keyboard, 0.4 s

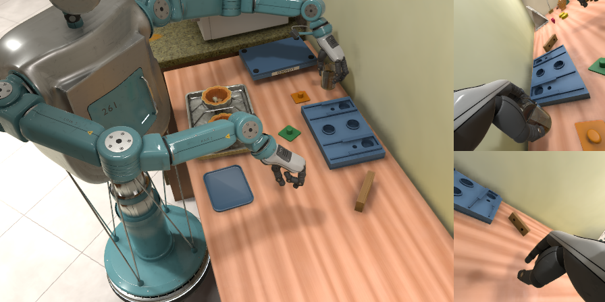R 84 867 694, 0 100 0, 96 0 -28, 9, tips 15 30 125, 15 64 126, 6 43 74. L 263 881 1147, -4 100 -4, -67 0 75, 41, tips 16 -16 124, 21 -72 125, 3 -73 125. Base. Camera 969, -6 72 69, 100 9 0

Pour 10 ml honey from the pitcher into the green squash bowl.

L> a14 r36 s3 x15
